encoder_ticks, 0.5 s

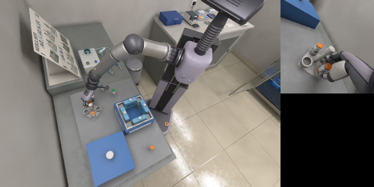R joints 130 35 -41 87 -90 35 72, 439 -519 52, 4 7 -100, 96 -28 2, 16, tips 13 24 105, 19 53 105, 5 53 105, -9 36 46. Torso joints 824. Base. Camera 738 -199 806, -55 -5 -83, -31 94 15
3526,2442,1577,3042,1024,2449,2871,16,13,24,105,19,53,105,5,53,105,-9,36,46,824,0,0,2048

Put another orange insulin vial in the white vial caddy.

3511,2452,1590,3035,1035,2445,2856,1,13,37,101,19,48,103,5,45,103,-9,36,47,824,0,0,2048
